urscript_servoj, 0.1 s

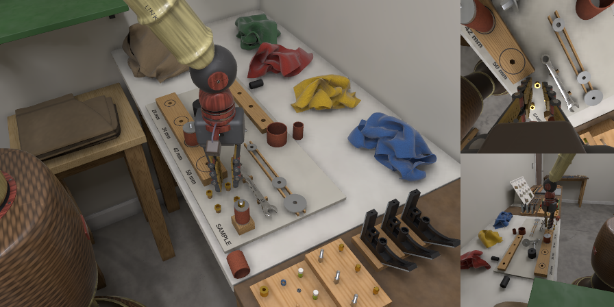R joints 12 20 25 106 0 29 -72, 523 -109 48, 0 0 -100, 86 -50 0, 23. Torso joints 247. Base. Camera 310 -681 705, 27 67 -69, 90 -43 -7
servoj([0.2176, 0.3426, 0.4371, 1.8545, -0.0063, 0.5008, -1.2552])
rq_move(210)
set_torso([0.247])
set_base([0.000, 0.000, 0.0000])

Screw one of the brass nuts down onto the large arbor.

servoj([0.2171, 0.3476, 0.4405, 1.8530, -0.0064, 0.4928, -1.2551])
